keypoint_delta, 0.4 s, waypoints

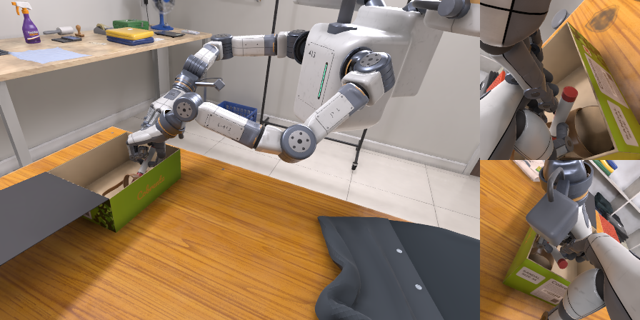R -172 386 725, -11 98 -18, -48 -21 -85, 96, tips 15 -12 123, 21 106 124, 4 104 126, -13 107 122, -28 104 102. L -218 433 641, -13 98 -15, 96 8 -28, 5, tips 18 -32 107, 19 -59 108, 6 -45 62, -10 -43 56, -22 -41 51. Camera 492, 4 52 85, 100 -8 0

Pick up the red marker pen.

R499511493501500500501500500m501505499 L500498503494499501504500499t500491495i502512493m500501501r500500500l501502502
